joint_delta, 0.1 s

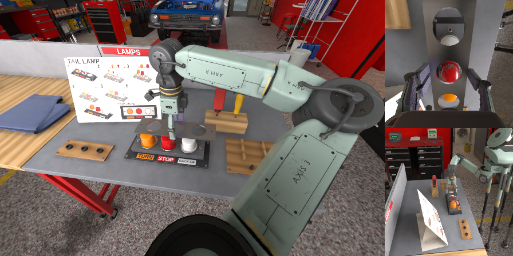R joints 46 112 -74 116 -63 94 -15, 608 122 133, 0 0 -100, -100 1 0, 79. Torso joints 598. Base. Head 8 45. Camera 236 11 510, 70 9 -71, 13 -99 0

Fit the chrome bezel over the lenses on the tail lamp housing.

R447469488500468501547487 B500500500 E500500
